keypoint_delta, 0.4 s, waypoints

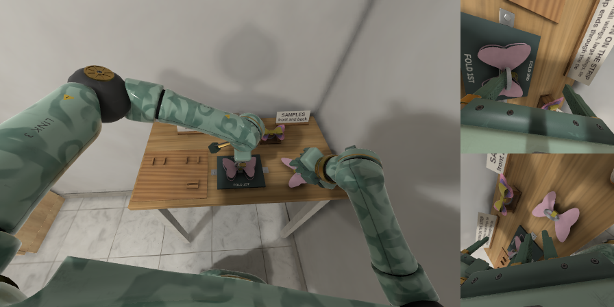R 212 471 302, -23 79 56, 69 54 -48, 20. L 33 490 388, -2 89 46, -5 -46 89, 110. Base. Head 7 53. Camera 559, 0 80 60, 100 0 0

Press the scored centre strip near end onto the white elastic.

R508519524415463461399471478 L500502500500497504500502497 B500500500 E499500
